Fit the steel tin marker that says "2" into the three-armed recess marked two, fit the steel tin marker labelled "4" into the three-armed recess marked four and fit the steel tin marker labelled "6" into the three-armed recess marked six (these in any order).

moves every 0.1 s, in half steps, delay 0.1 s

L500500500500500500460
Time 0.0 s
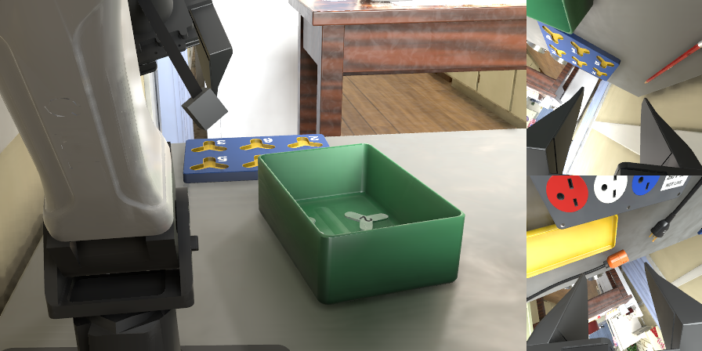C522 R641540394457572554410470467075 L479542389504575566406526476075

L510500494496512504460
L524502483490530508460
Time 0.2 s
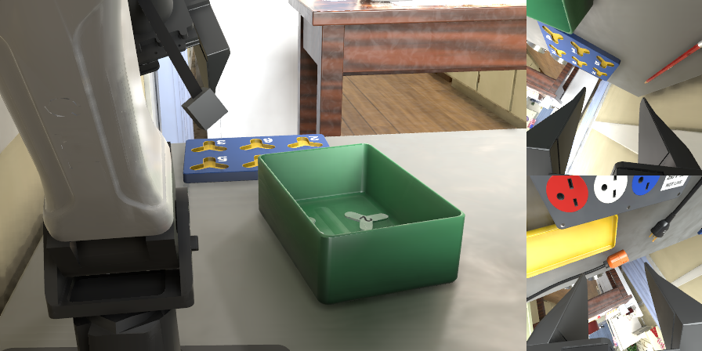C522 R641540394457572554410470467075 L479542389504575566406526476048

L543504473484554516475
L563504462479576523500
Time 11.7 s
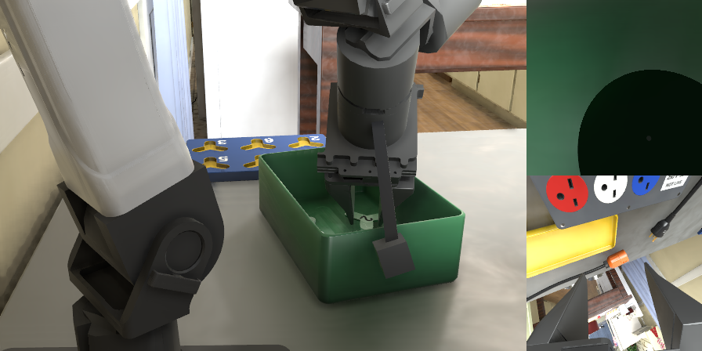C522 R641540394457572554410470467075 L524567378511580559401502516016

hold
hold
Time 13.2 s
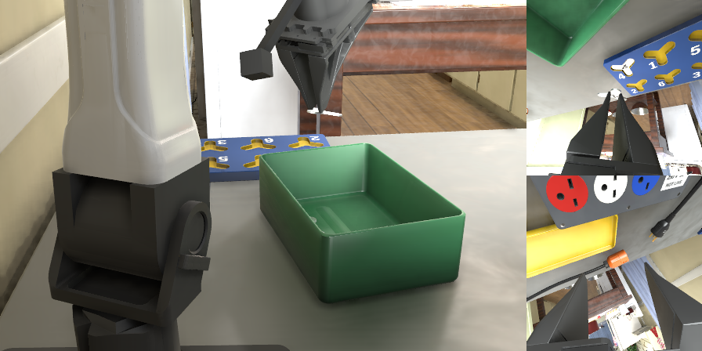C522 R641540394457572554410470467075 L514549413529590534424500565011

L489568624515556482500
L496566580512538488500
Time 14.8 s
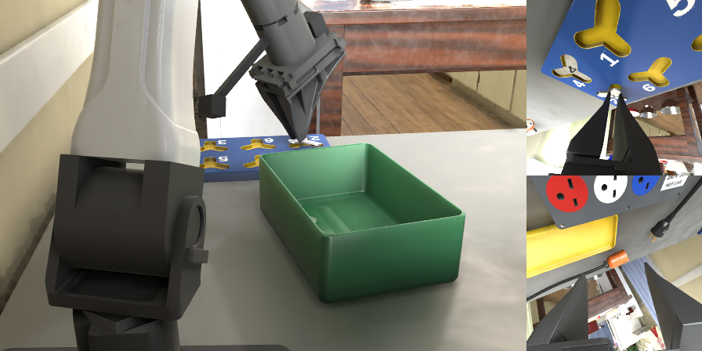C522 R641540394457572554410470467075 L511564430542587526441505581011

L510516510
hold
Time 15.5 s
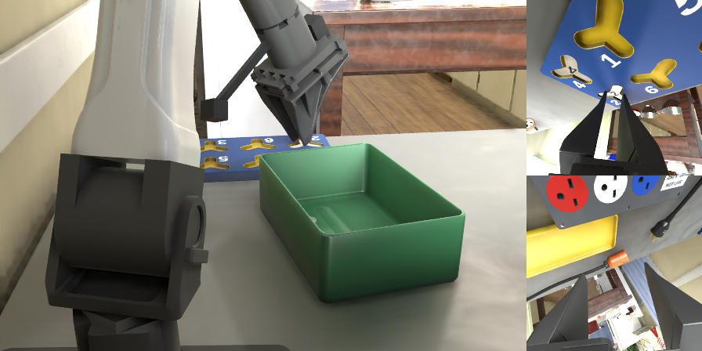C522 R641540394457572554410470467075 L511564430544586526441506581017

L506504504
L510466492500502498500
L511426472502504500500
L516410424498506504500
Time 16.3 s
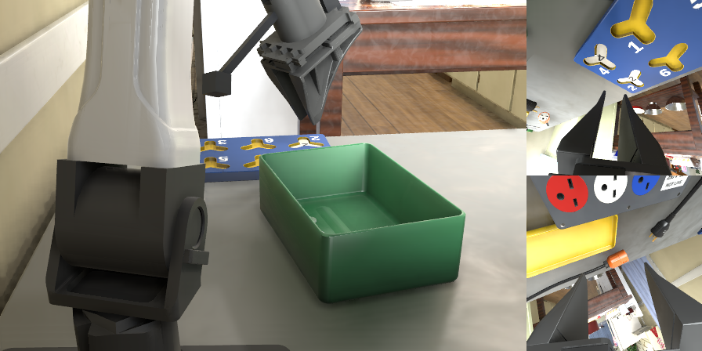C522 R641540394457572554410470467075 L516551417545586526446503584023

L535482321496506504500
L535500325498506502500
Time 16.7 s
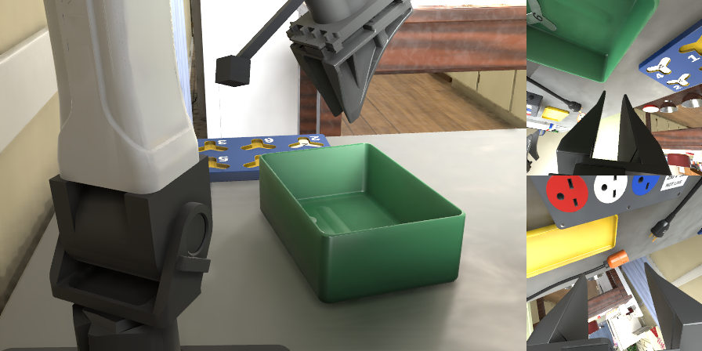C522 R641540394457572554410470467075 L523547391546586521454504589023

L530518375504504498500
L523522409504502498500
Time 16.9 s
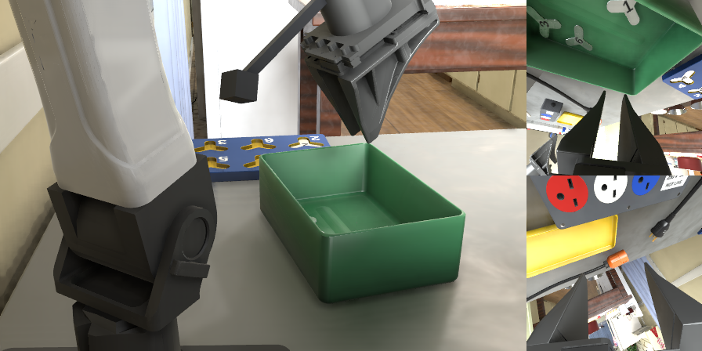C522 R641540394457572554410470467075 L525548378547586518458504591023

L514524442504500498500
L507520470
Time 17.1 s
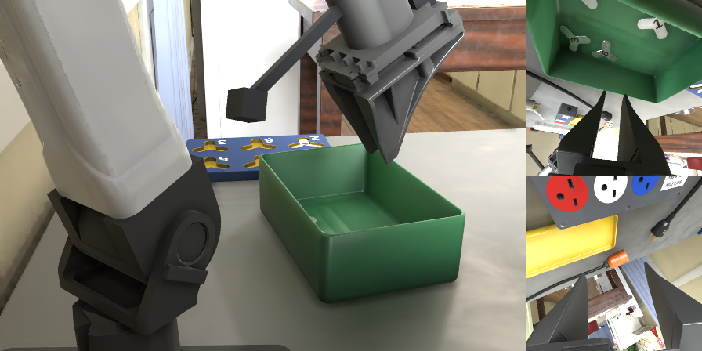C522 R641540394457572554410470467075 L527549371548586517461504592023

L504512490
hold
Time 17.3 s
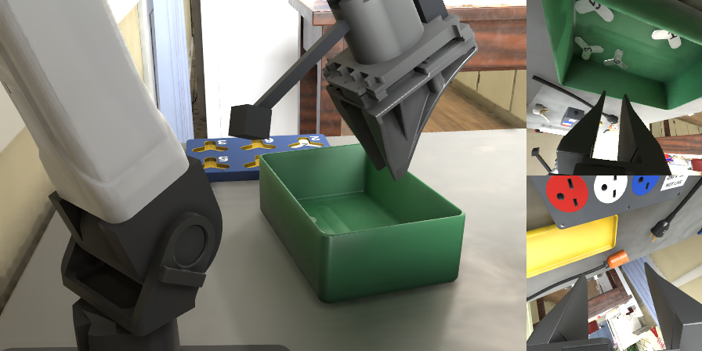C522 R641540394457572554410470467075 L527551368547587516461504592023

hold
hold
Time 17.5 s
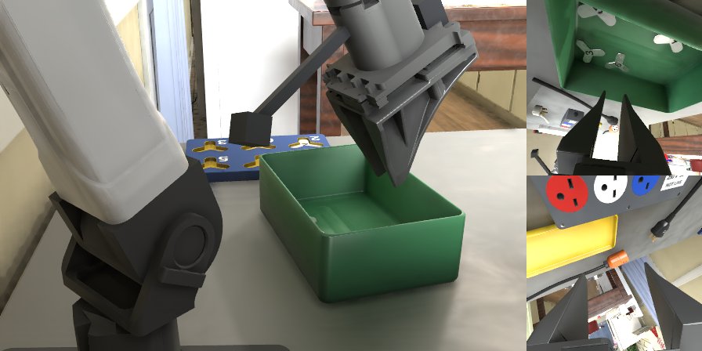C522 R641540394457572554410470467075 L527551368547586517460504592023

hold
L506528504504498496500
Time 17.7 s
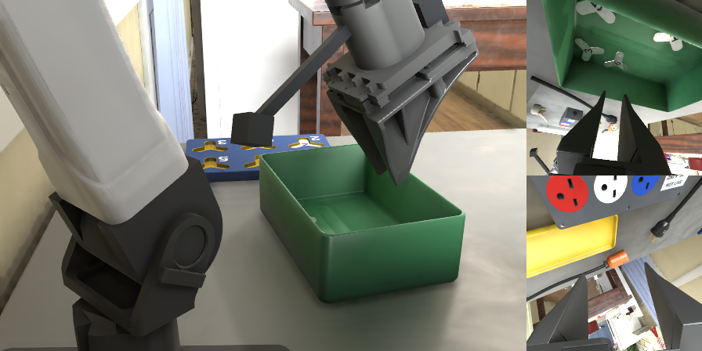C522 R641540394457572554410470467075 L528551368547586518460503591023

L510556506504496494500
L508576504
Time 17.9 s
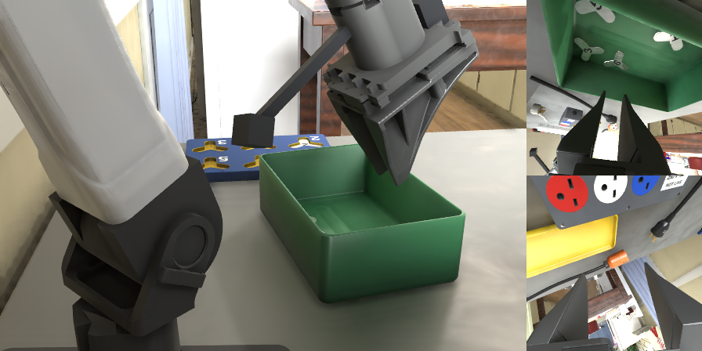C522 R641540394457572554410470467075 L528553368548586518460503591023

L504582500
L504570502502498498500
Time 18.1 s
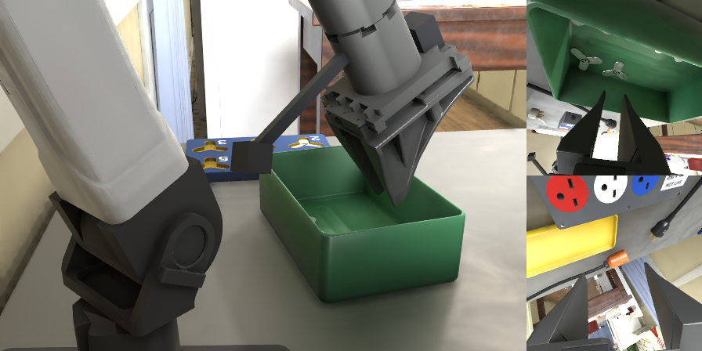C522 R641540394457572554410470467075 L527559367548586518459504591023

L506554506502498498500
L506538508
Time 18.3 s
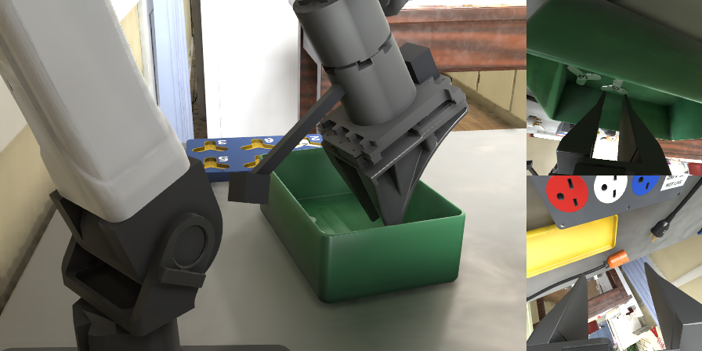C522 R641540394457572554410470467075 L527563367547586517459504591023

L506528508
L502528504502498500500
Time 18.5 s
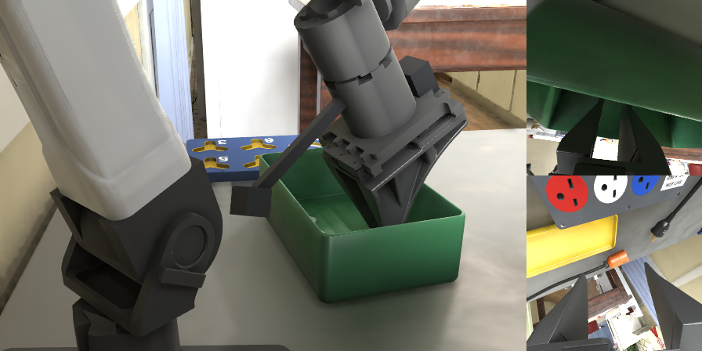C522 R641540394457572554410470467075 L527565367548586518459504591023

L498528502
L498524500
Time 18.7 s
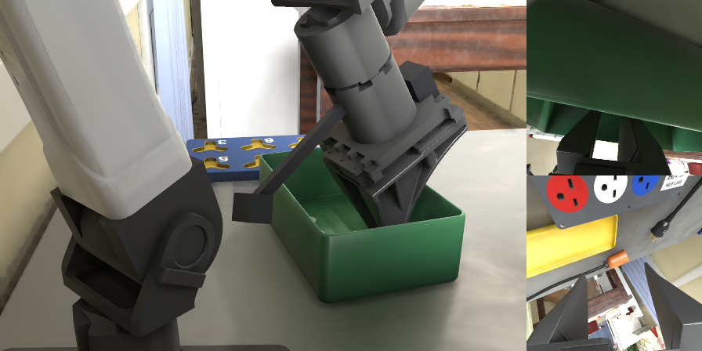C522 R641540394457572554410470467075 L527566368548586518459504591023

hold
L496520498500498502477
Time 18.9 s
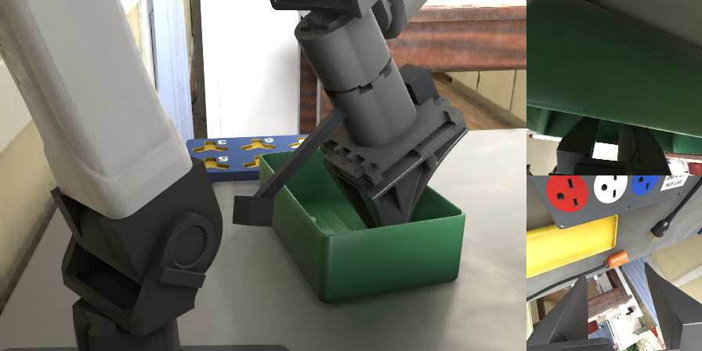C522 R641540394457572554410470467075 L528566368548586518459503591023

L496520498
hold
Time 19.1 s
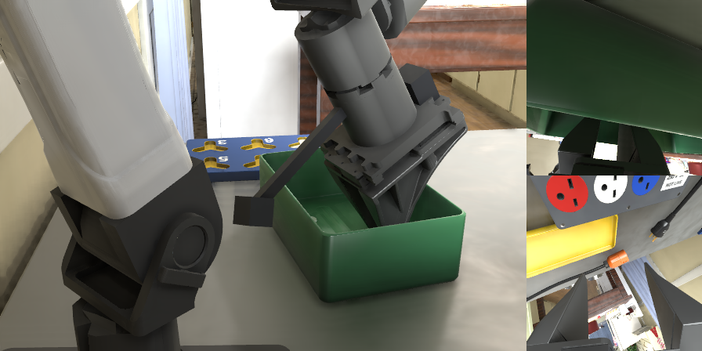C522 R641540394457572554410470467075 L528566368549585519459503591012

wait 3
L484492490490502510500
L474460491484504516500
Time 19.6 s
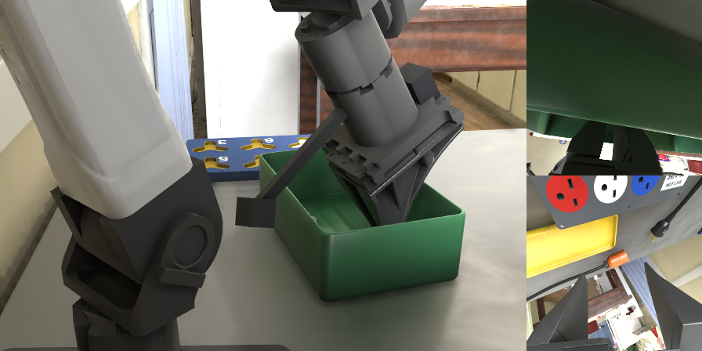C522 R641540394457572554410470467075 L528566368549585519459503591011

L464410511488504514500
L459368541496504510500
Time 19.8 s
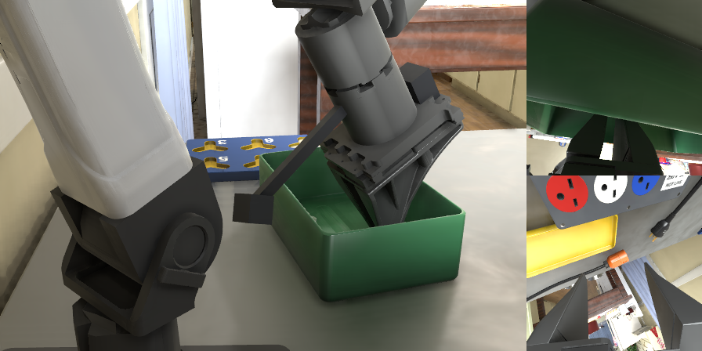C522 R641540394457572554410470467075 L526563368546588516459505591011

L448376589502500506500
L433414620500500506500
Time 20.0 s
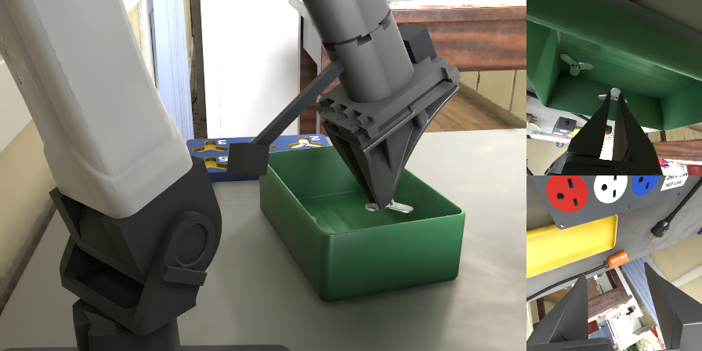C522 R641540394457572554410470467075 L525552375545587520457502590011

L420464636494498510500
L412506647486498514500
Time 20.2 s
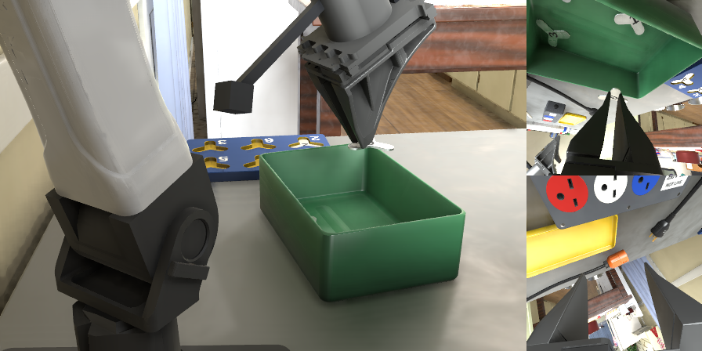C522 R641540394457572554410470467075 L519546386544587524453500588011

L414520650484498512500
L416518654488498508500
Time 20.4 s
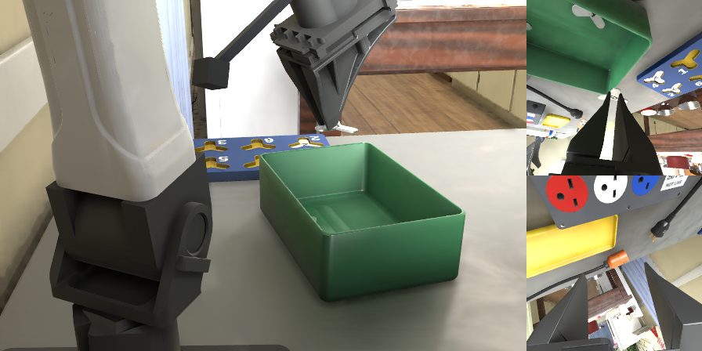C522 R641540394457572554410470467075 L513549397539590521450502586011

L421524662494496504500
L425542662498494502500
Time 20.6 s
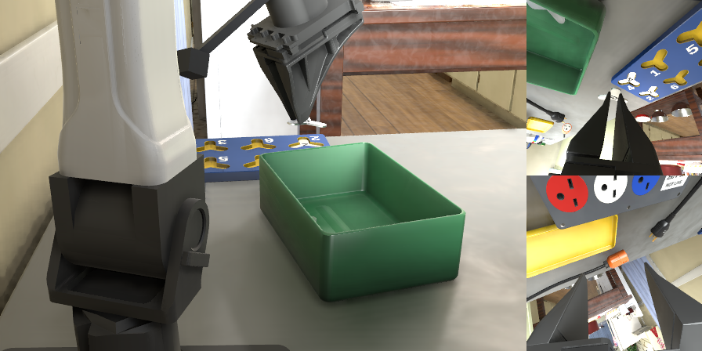C522 R641540394457572554410470467075 L507549410537591521447502585011

L434562640500494500500
L449576609500496500500
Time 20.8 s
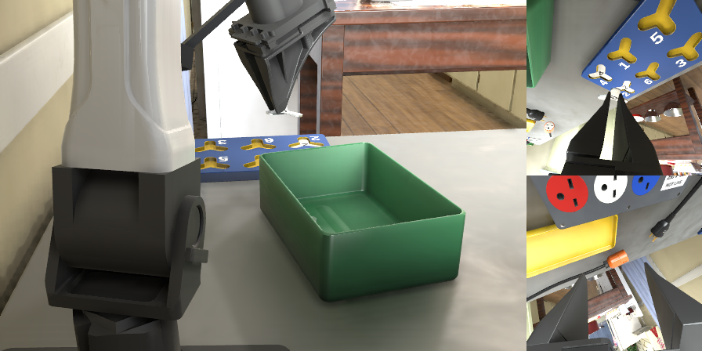C522 R641540394457572554410470467075 L501553421535591522444501583011

L468568573
L485548552502502498500
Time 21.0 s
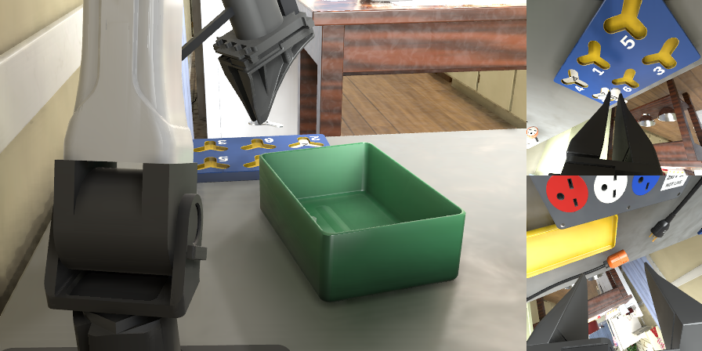C522 R641540394457572554410470467075 L498558425534592521443503582011

hold
L503504536
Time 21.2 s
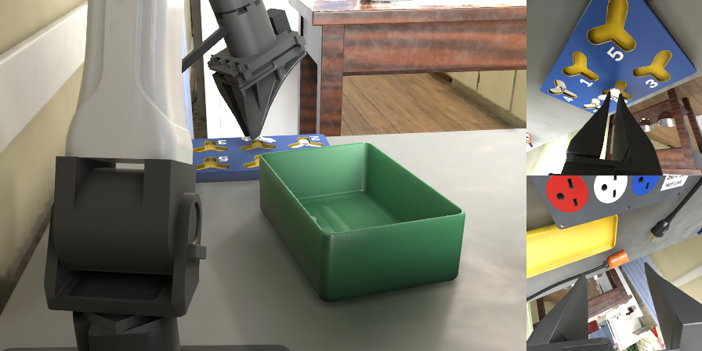C522 R641540394457572554410470467075 L496562427534592519443504582011

hold
hold
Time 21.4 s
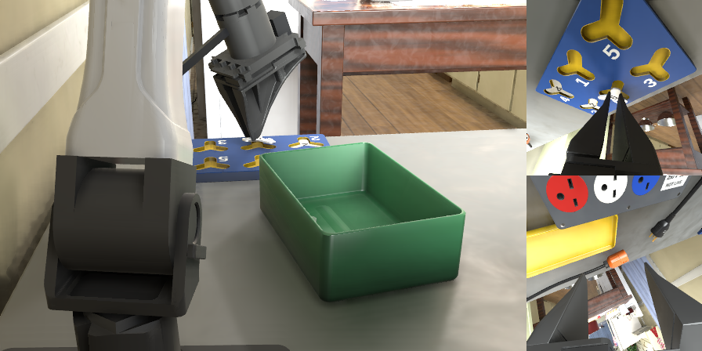C522 R641540394457572554410470467075 L496562428534592520443503582011

hold
hold
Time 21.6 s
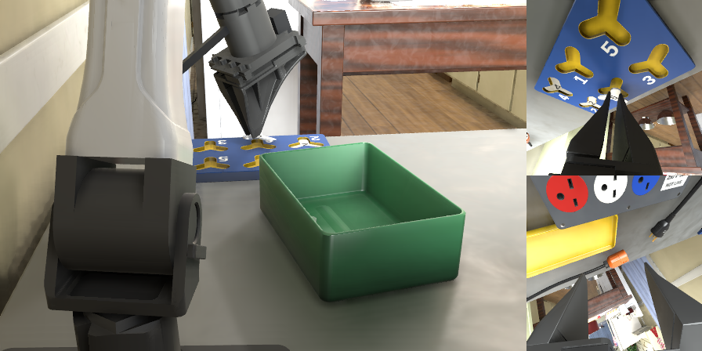C522 R641540394457572554410470467075 L496562429534592520443503582011

L496510512502504500500
L492520504498504504500
L490526502496504506500
L492530500
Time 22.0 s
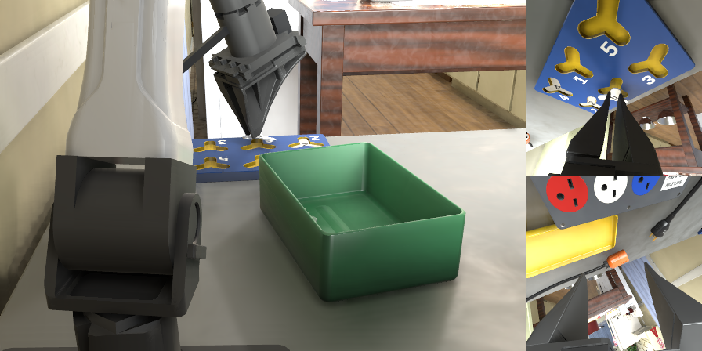C522 R641540394457572554410470467075 L496562429534592520443503582011

L498530502496502500500
L506528506498502496500
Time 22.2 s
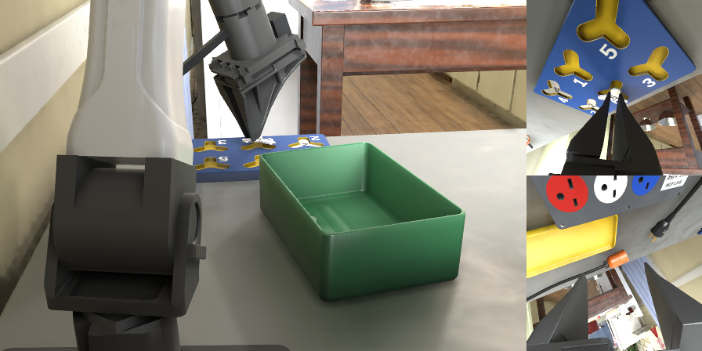C522 R641540394457572554410470467075 L496563428533592519444503582011

hold
hold
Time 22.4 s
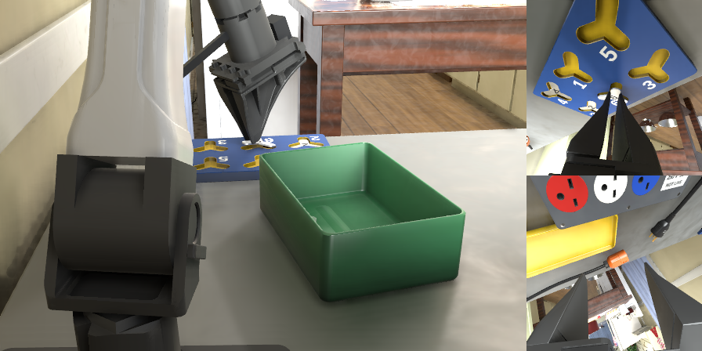C522 R641540394457572554410470467075 L496564429534592519444504582011

L506520506
hold
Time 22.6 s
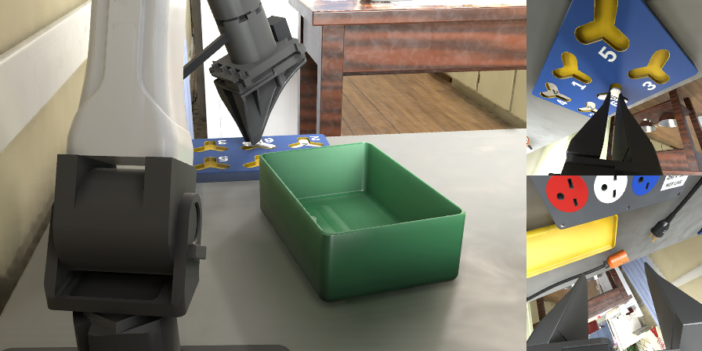C522 R641540394457572554410470467075 L496564429534592519444504582011

L506518506498502496510
L506518506498502496506
hold
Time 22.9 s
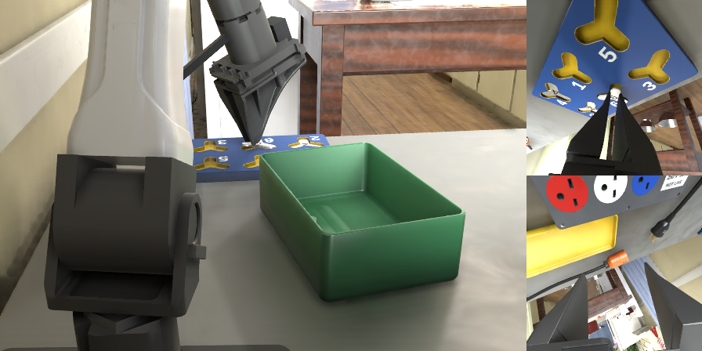C522 R641540394457572554410470467075 L496564429534592519444504582019

hold
L504506506
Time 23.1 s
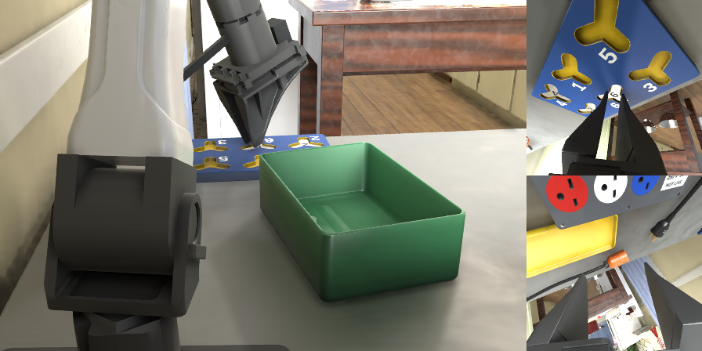C522 R641540394457572554410470467075 L496565428534592518444504582017

L504470498502502496500
L502428488504504498500
L495400458500504498500
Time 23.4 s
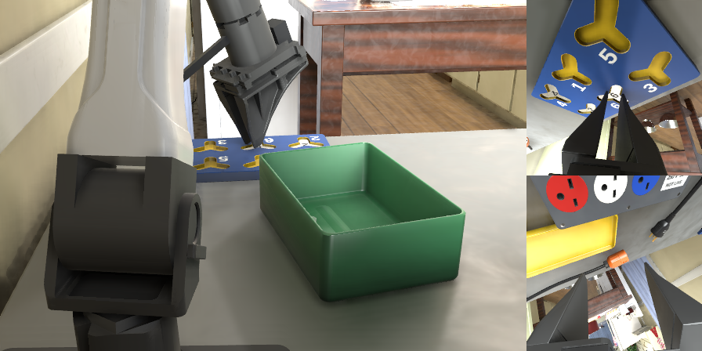C522 R641540394457572554410470467075 L496564428534592518444505582017

L486378432498504498521
L484372428
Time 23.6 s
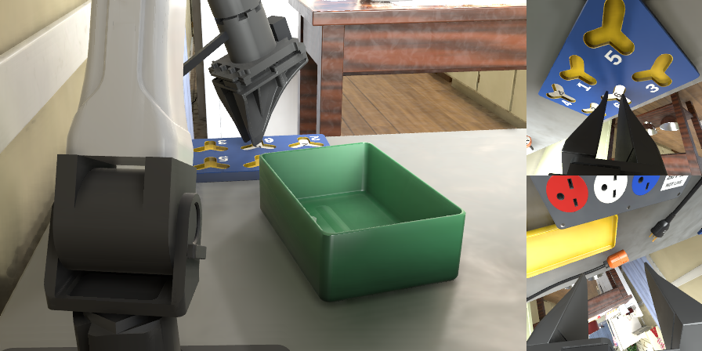C522 R641540394457572554410470467075 L496562426534593516444506583017

L484386436506502496500
L487424450
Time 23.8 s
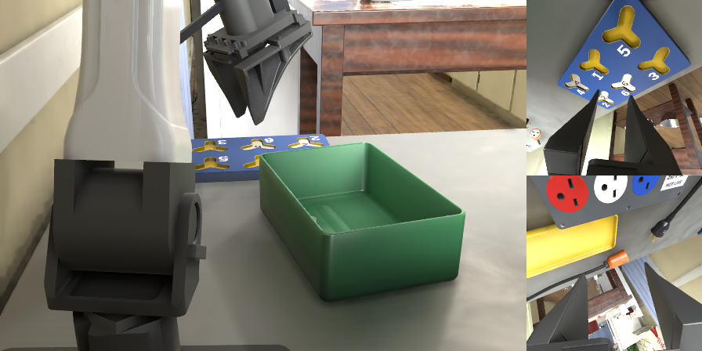C522 R641540394457572554410470467075 L495550421534592519444504583038

hold
hold
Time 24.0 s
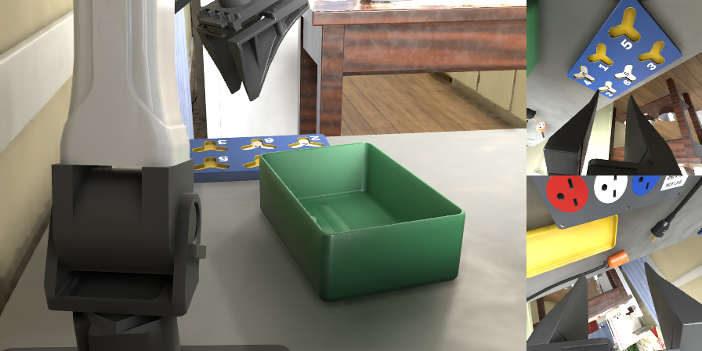C522 R641540394457572554410470467075 L494546420534592521444502583038

L499498478
hold
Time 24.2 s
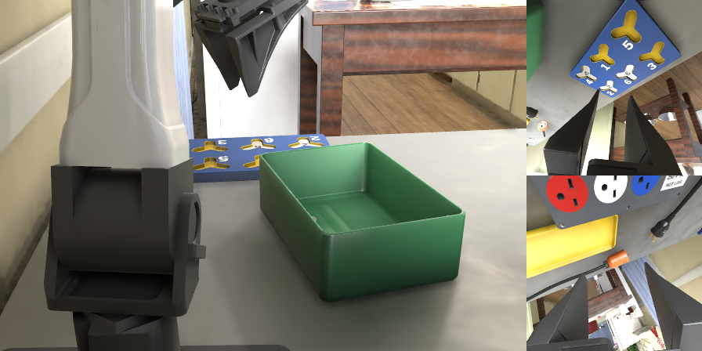C522 R641540394457572554410470467075 L494545419534592520444503583038

hold
hold
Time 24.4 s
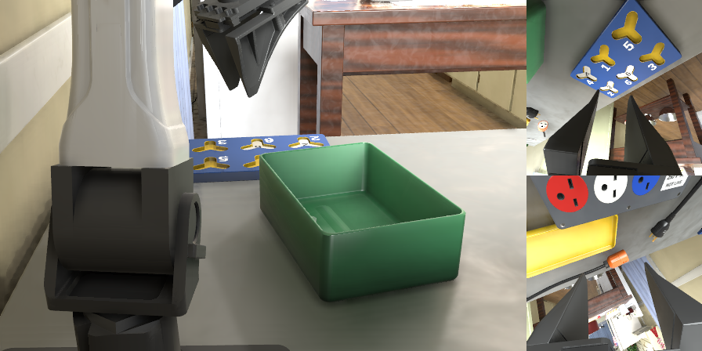C522 R641540394457572554410470467075 L494545418534592520444503583038

hold
hold
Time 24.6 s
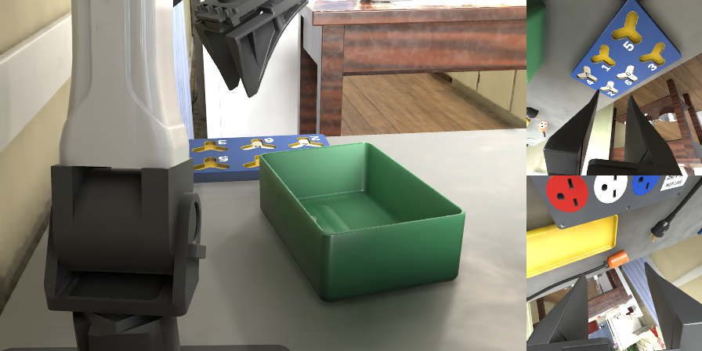C522 R641540394457572554410470467075 L494545418534592520444503583038

hold
hold
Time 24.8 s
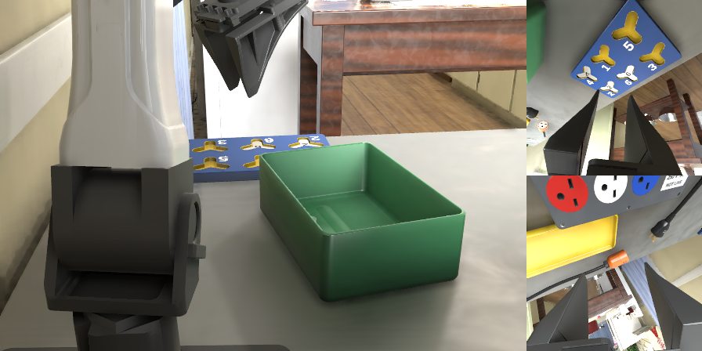C522 R641540394457572554410470467075 L494545418534592520444503583038

hold
hold
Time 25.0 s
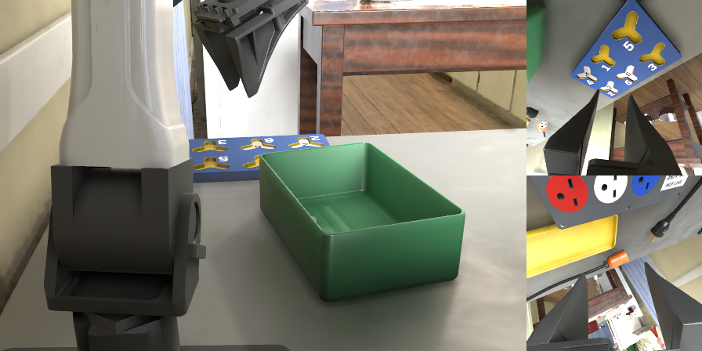C522 R641540394457572554410470467075 L494545418534592520444503583038

done
